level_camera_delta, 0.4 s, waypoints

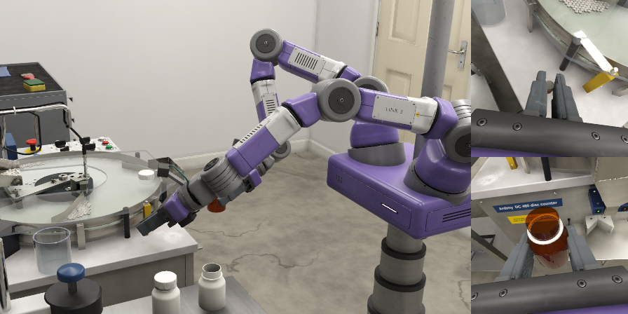R -41 657 1489, -74 46 -49, -55 0 84, 47. L -195 612 1217, -77 62 15, 20 1 98, 13. Camera 1565, 0 34 94, 100 -1 0

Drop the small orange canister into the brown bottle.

R500500500500500500491 L583467619499546496498
